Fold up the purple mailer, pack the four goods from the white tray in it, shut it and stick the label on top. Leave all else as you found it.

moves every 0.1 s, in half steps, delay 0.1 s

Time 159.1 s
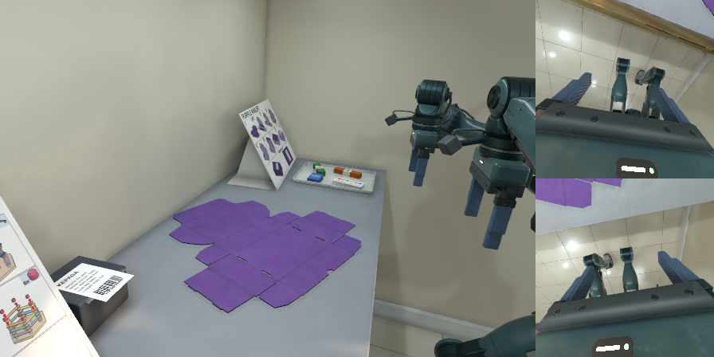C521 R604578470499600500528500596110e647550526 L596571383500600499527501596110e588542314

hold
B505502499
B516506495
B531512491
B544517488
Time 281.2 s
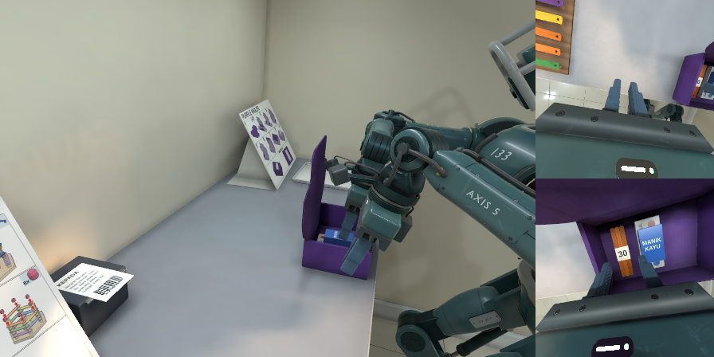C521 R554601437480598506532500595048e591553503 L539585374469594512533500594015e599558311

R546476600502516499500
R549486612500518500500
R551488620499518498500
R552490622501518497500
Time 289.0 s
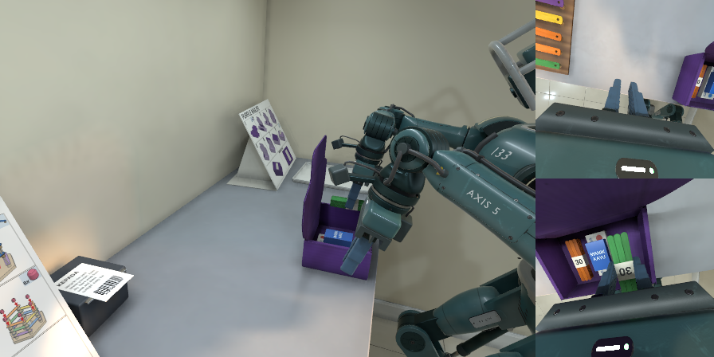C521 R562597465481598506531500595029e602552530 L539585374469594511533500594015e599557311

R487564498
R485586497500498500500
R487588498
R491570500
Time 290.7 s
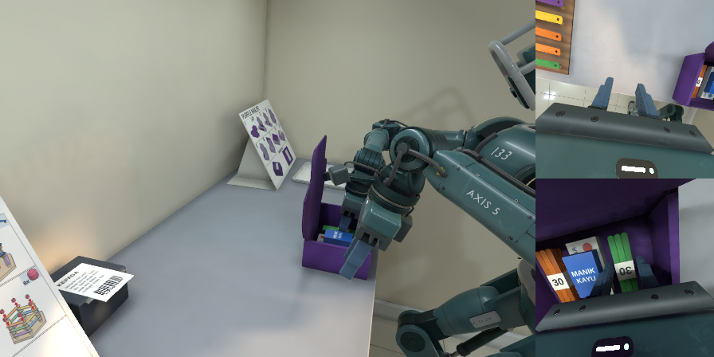C521 R558619465480598506530500595041e601564530 L539585374469594512533500594040e599557311

R512434496
R517400493
R518380491
R510372484501500502500
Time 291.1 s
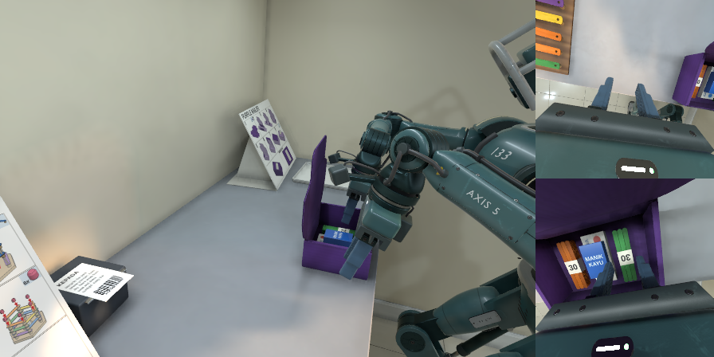C521 R561604464480598506530500595041e601557530 L539585374469594511533500594040e599557311

R501370479502500504500
R492370477e504406464
R489370479501500502500e511396460
R478372484501500502500e522396459
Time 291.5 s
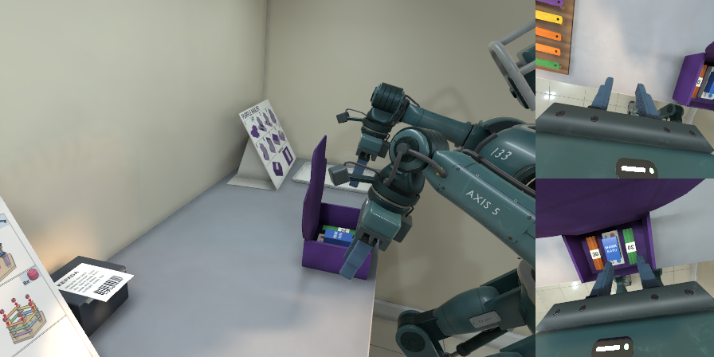C521 R561576460478597507530500595041e601541525 L539585374469594511533500594040e599558311

R465378493501500502500e524406456
R446390508e521426453
R429410519501500502500e508456451
R416450526
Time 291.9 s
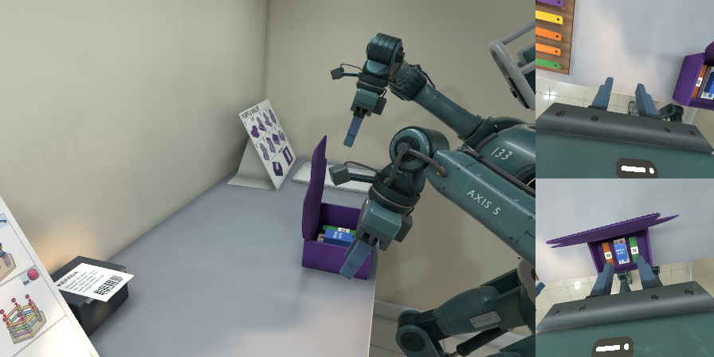C521 R552551459478597507530500595041e605522515 L539585374469594511533500594040e599557311

R415490527
R439522521
R472538510
R496536502
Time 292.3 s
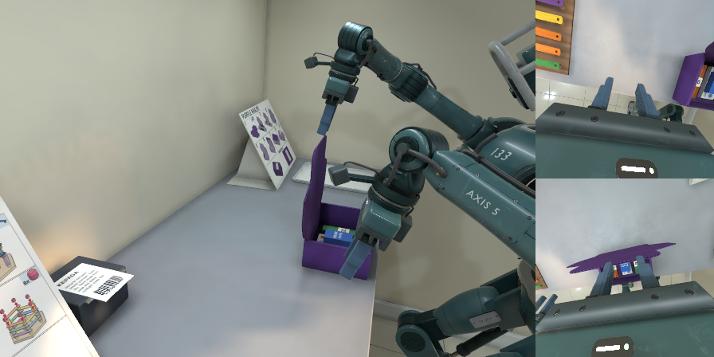C521 R538550464478597507530500595041e603521507 L539585374469594511533500594040e599558311

R508524498
R516514496
R521514493
R528518492
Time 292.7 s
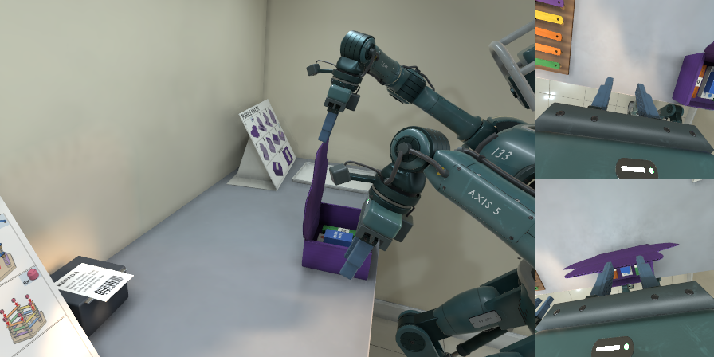C521 R540553463476597507530500595040e602523510 L539585374469594512533500594040e599558311

R533524490
R536536490
R536548490
R529564491
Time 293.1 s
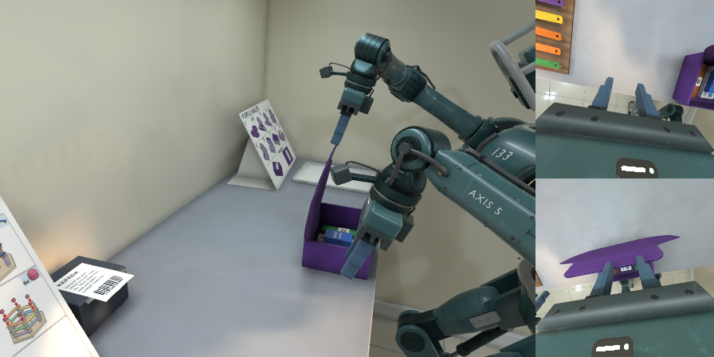C521 R548554461475597507530500595040e604523514 L539585373469594512533500594040e599558311

R523574492
R518568495
R510562497
R500558500
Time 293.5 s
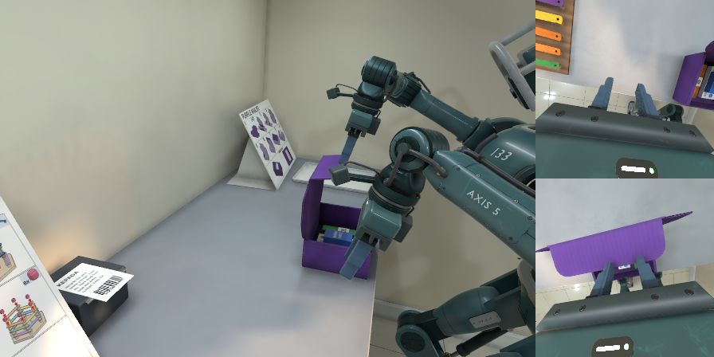C521 R553567459476597507530500595041e604527518 L539585374469594512533500594040e599558311

R495546503
R496500502
R500450500
R490418503
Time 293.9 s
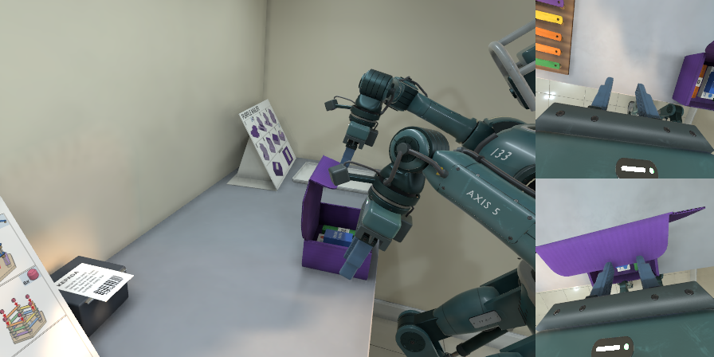C521 R552570459477597507530500595041e602530519 L539585374469594512533500594040e599558311

R483414507
R503430501
R529450496497504499500e518470500
R546478510486518494500
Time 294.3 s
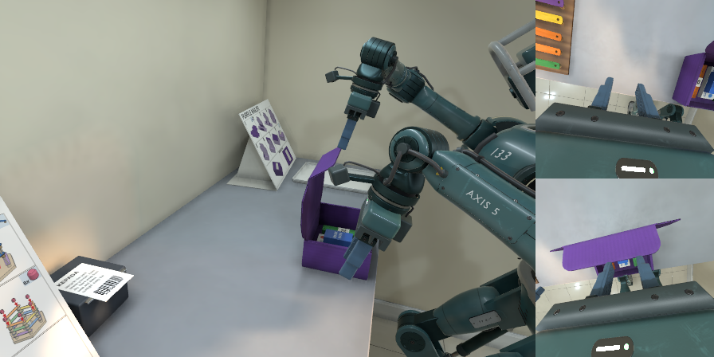C521 R552555460477597507530500595041e604523516 L539585374469594511533500594040e599558311

R547500534472532490500 L500500504503504501500
R551518559458550484500 L502498521509520504500
R557528574449562479500 L506496542518540509500
R560532581442568476500 L512494562530562514500
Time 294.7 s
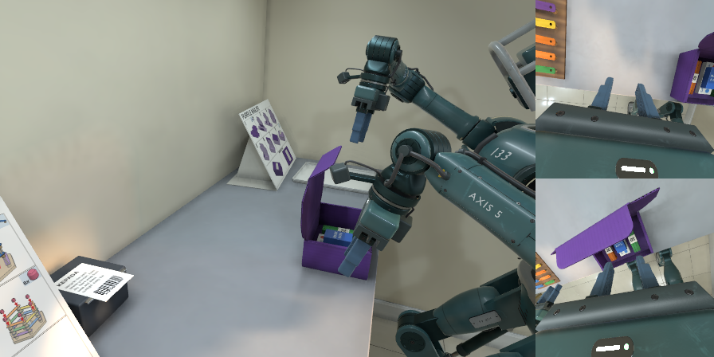C521 R562555468485598490555517581041e610525528 L539585376468593519542496590040e600558311

R558534585441570474500 L517492575538576516500
R553538588440568472500 L519490580541582517500
R547546590438562472500 L521488579541584517500
R541552596437558470500 L523486578541584519500
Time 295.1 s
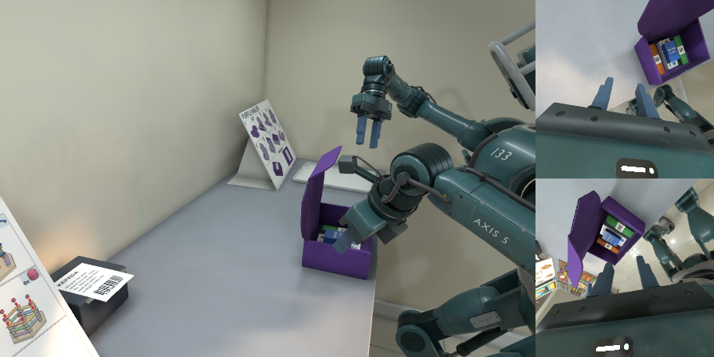C521 R574562486488588455589529534041e628541555 L542583392479580557584485553040e604561309

R535552597437556470500 L525486575541582519500
R531550594440552471500 L525486570539580518500
R529548591443548473500 L524488564538576516500
R521538575455538478500 L520490551530560514500e448474530
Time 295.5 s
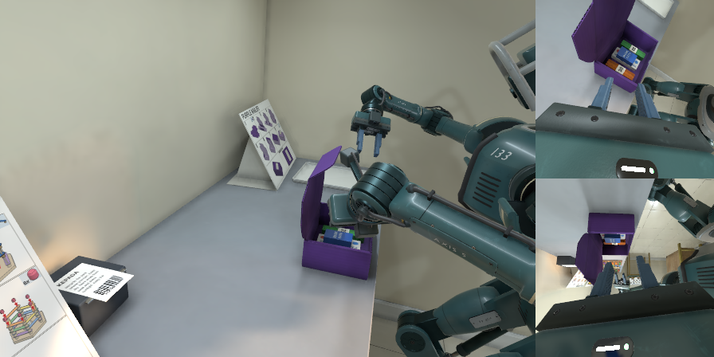C521 R582574508478560423598510481041e664560568 L548580409515557581599493486040e594557314

R513526552469528484500 L515494533522542511500e461476525
R508512523485514492500 L507494514513522507500
R502504508 L502498504
hold
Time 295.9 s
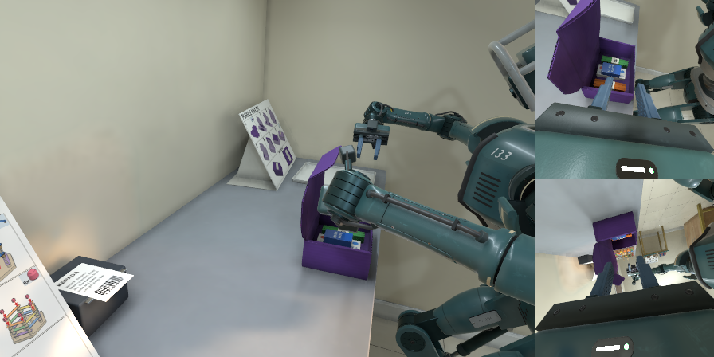C521 R584578515472550418595500467041e673562568 L550579413528550582594500467040e589554317

hold
B499501500
B495505501
B487513503
B479521505
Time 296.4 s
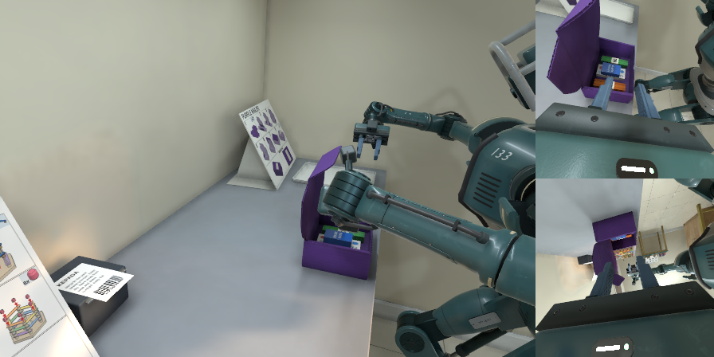C521 R584578515472550418595500468041e673562567 L550579413528550582595500467040e589554316

R503498496 B473526507
B472527507
B476524506
B484517504
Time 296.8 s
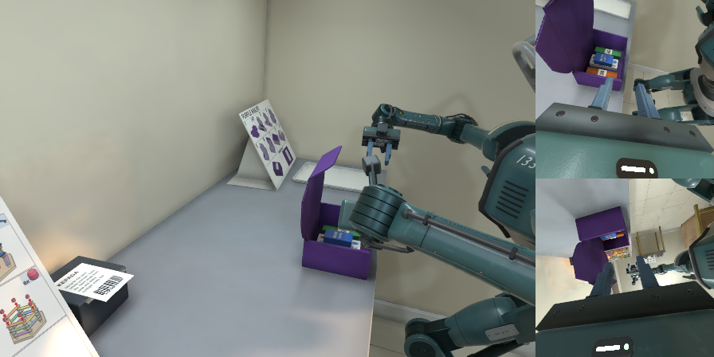C521 R589578500474550418595500470041e677562555 L557579398527550583595500469040e598554302

hold
hold
hold
B499501500
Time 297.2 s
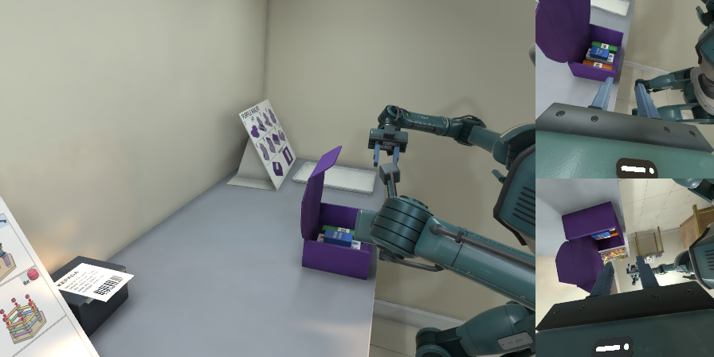C521 R591578495474550417595500470041e679562550 L559579392526550583595500470040e601554296

hold
hold
hold
hold
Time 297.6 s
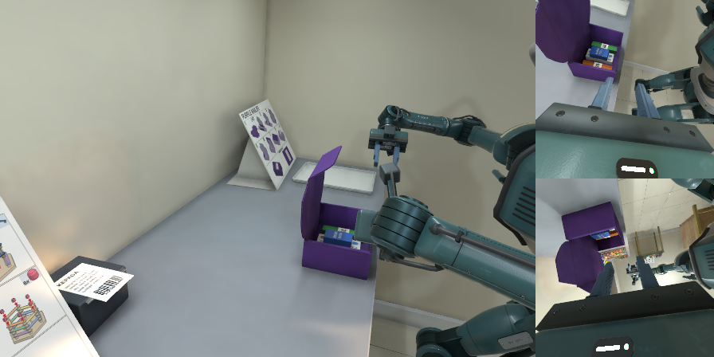C521 R591578494474550417595500470041e679562549 L560579391526550583595500470040e601554296

R478502504 L476500514
R453506508 L446500531
R425510515 L416502548
R410510517 L402500555e417490572
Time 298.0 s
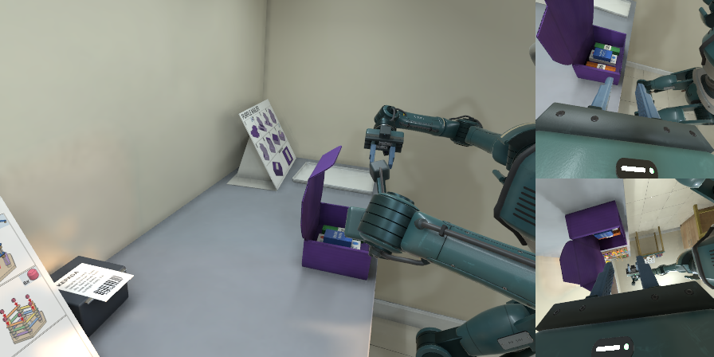C521 R587578495474550417595500470041e675562549 L554579394526550583595500470040e596552299

R401510517 L396498560e415512582
R398512519 L397500562e421530588
R398512519 L414502565e433532586
R398510519 L439502566e448530576
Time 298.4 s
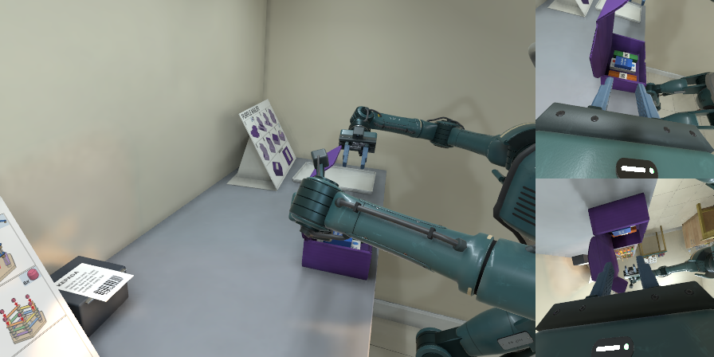C521 R567580499475550417596500471041e655564546 L533579406527550582595500469040e579553316

R403508516 L475502572e463526561
R411506510 L506504580e476526543
R432504493 L521502583
R453500476 L522502581
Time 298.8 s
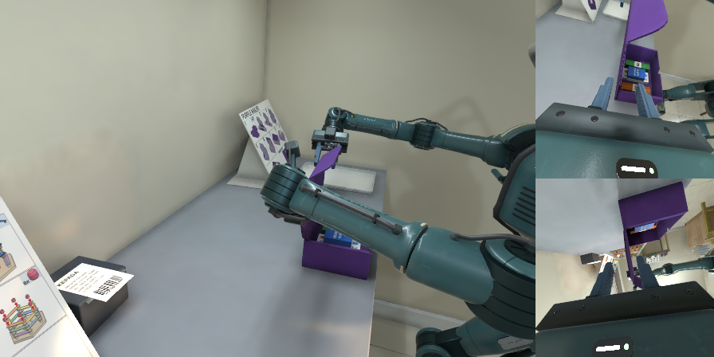C521 R547582502475550417596499471041e634564537 L527580421527550582595500469040e570559329

R472500469 L520502568
R485500469 L516502550
R494500478 L509500527
hold
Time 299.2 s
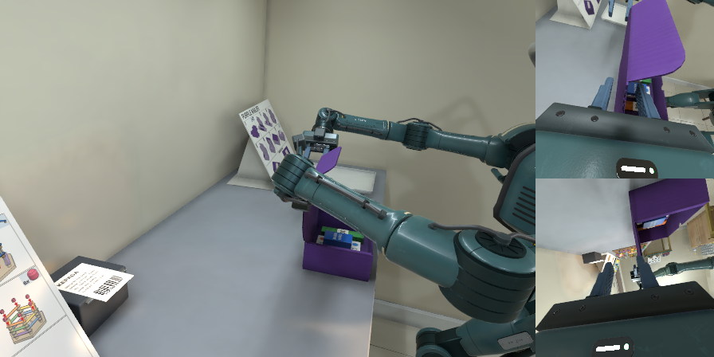C521 R540582496474550417596500470041e628564532 L531580436526550583595500470040e567560337

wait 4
L499500498
hold
hold
hold
R489500510500496500500 L496502487499494498460
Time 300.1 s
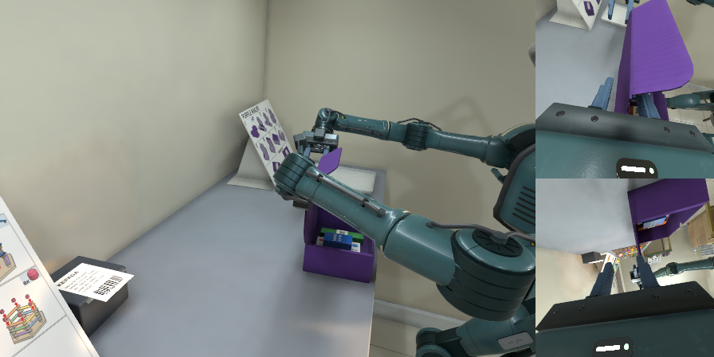C521 R540582495474550417595500470041e628564532 L531580437526550583595500470040e568560337

R480500514500490500500 L492504475499490498500
R481500489 L494504478500492500500
R489500463
R509502464
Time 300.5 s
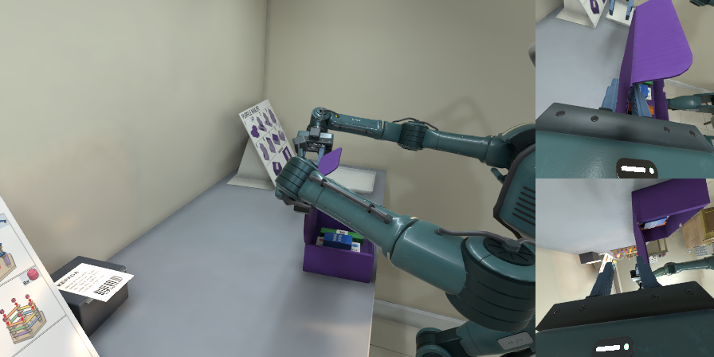C521 R537582496478550416597500475041e622563527 L530581433522550584597500475017e569560333

R529502477
R536500482
R533498481
R527498473
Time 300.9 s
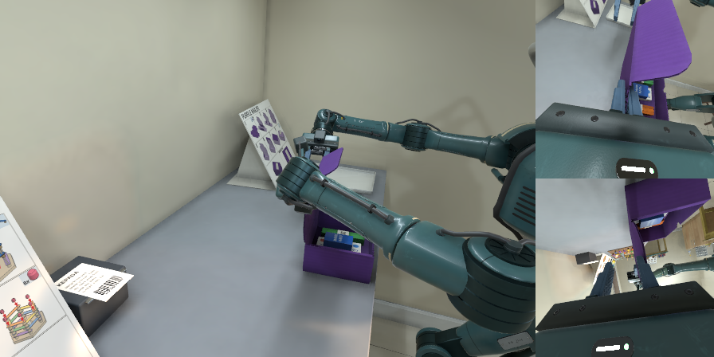C521 R542583490478550417597500474040e629565533 L530581433523550584597500474003e569560333

R524500466e523500515
R518500460e512496510
R513500458
R503500456
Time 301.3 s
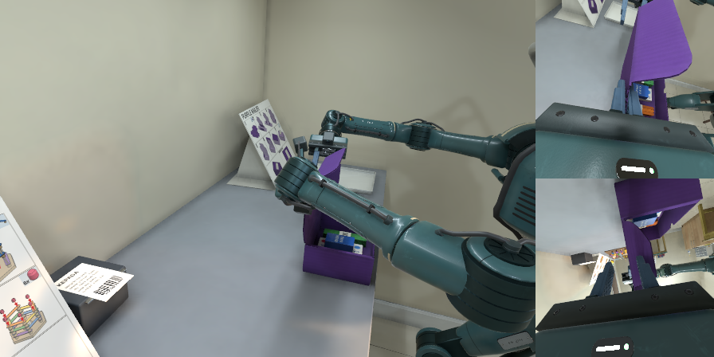C521 R546583484478550417597500474041e632565536 L530581433524550583596500473003e569561333

R495500458
R489500459
R485500461
R481500467
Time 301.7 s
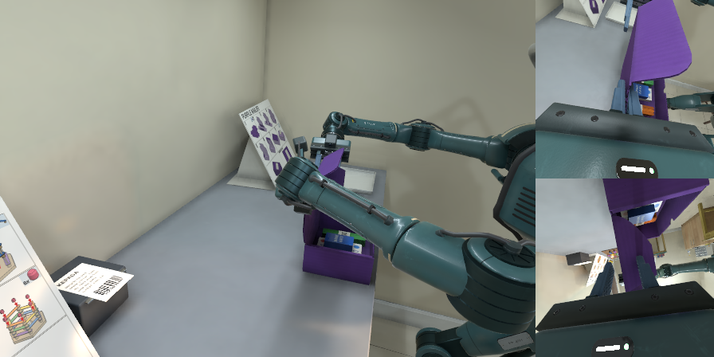C521 R545583476478550416597500474040e631565535 L530581433523550584596500474003e569561333

R480500472
R484500486
R493500495
hold
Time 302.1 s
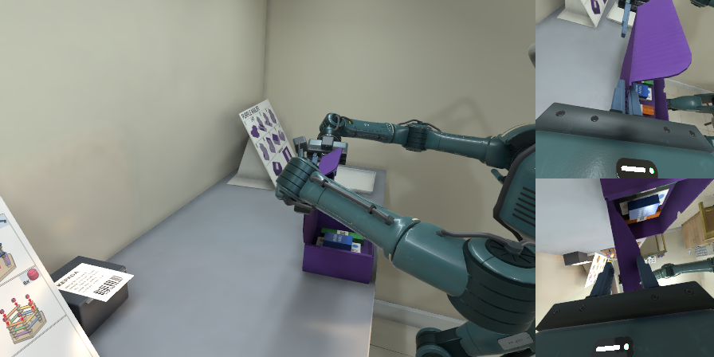C521 R542583471478550416597500475041e627565532 L530581433522550584597500475003e569561333

hold
R499500498500500500460 L501500502500502500540
L501500502500502500540
L501500502500500500540
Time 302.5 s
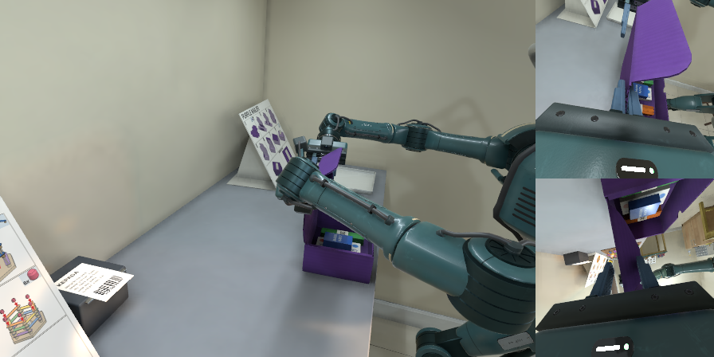C521 R542583471478550416597500475039e627565532 L530581433522550584597500475006e569561333

L500500500500500500539
R500500500e500500500 Le500490500
Re503500501
hold
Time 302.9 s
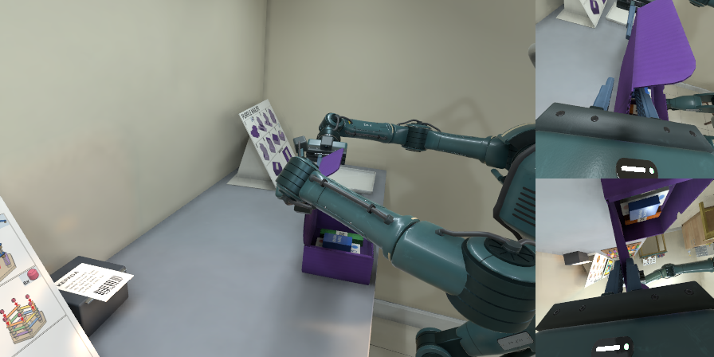C521 R542582470478550416597500475006e627565531 L530581433523550584597500474042e569560333

hold
L498500496
L492504470
L482508440
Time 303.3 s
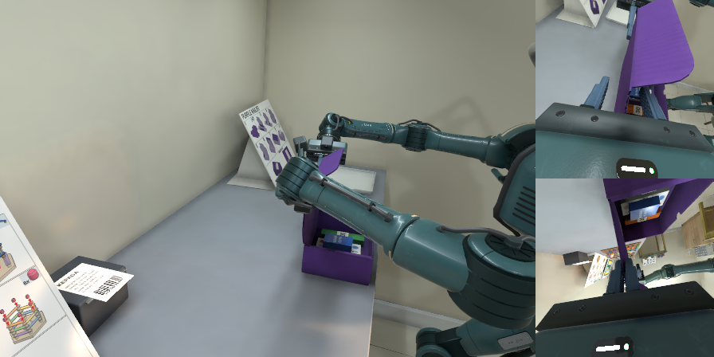C521 R542582470478550416597500475005e627565531 L530581433522550584597500474054e569559333

L470512408
L465514392
L456512410e510500480
L450508444
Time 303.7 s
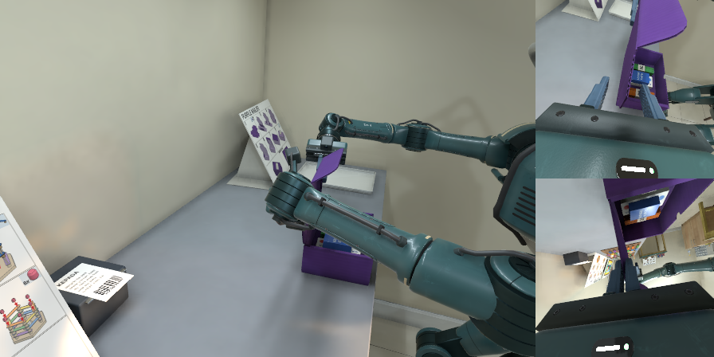C521 R542582470478550416597500475005e627565531 L525583416522550584597500474054e572562326

L442502491
Re500498500 L438502524e466508577
L466502552e473510569
L499502563
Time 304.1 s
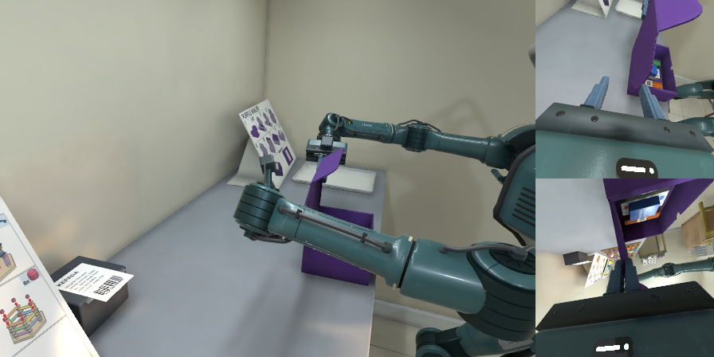C521 R542582470478550416597500475005e627565531 L513584411523550584597500474054e569562334

L526500543
L537502513
L538500497
L538498499
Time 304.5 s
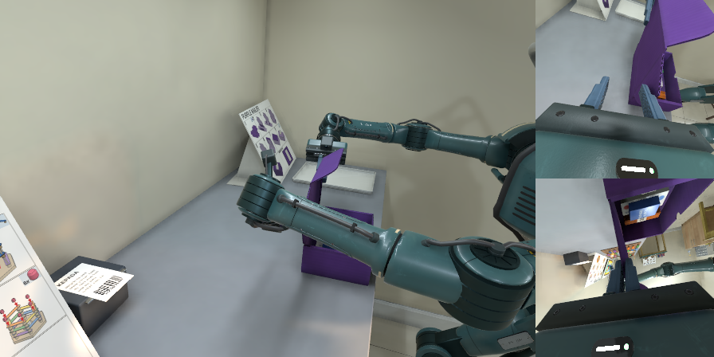C521 R542582470478550416597500475005e627564532 L516584419522550584597500474054e568563335

L537498508
L539500516
L537500526
L534500532e502492495
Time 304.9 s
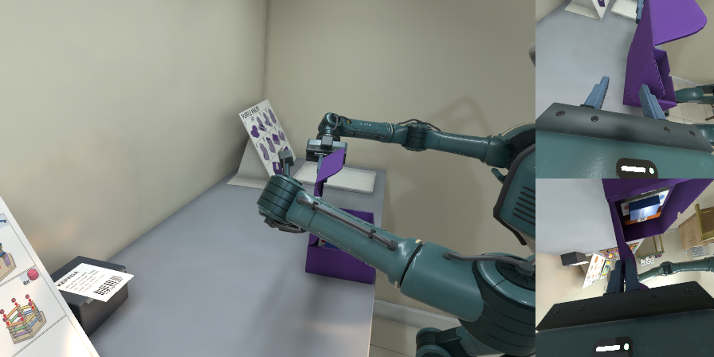C521 R543582471480550416597500477005e626564531 L523584419522550584597500475054e571564329

L530500534e498490501
L526500530e497496504
L520500528e498504505
L515500526e495502509
